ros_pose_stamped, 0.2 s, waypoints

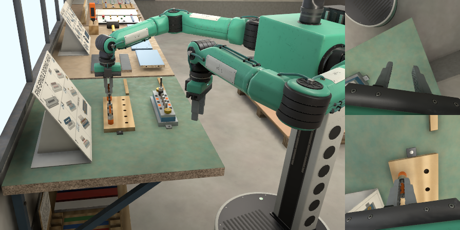R 663 -479 68, 0 0 -100, -97 24 0, 9. L 501 36 168, 0 0 -100, 76 65 1, 42. Base. Camera 1015 911 675, -39 -80 -46, -91 42 4
right_pose: {position: {x: 0.6626, y: -0.4793, z: 0.0676}, orientation: {x: 0.618, y: -0.786, z: 0.000, w: 0.002}}
right_gripper: {position: 0.0091}
left_pose: {position: {x: 0.5015, y: 0.0357, z: 0.1675}, orientation: {x: 0.419, y: 0.908, z: 0.003, w: 0.000}}
left_gripper: {position: 0.0420}
base: {forward: 0.0000, left: 0.0000, turn_left: 0.000}

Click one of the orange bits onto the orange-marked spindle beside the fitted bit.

right_pose: {position: {x: 0.6624, y: -0.4795, z: 0.0684}, orientation: {x: 0.618, y: -0.786, z: 0.001, w: 0.001}}
right_gripper: {position: 0.0000}
left_pose: {position: {x: 0.5012, y: 0.0355, z: 0.1676}, orientation: {x: 0.419, y: 0.908, z: 0.002, w: 0.000}}
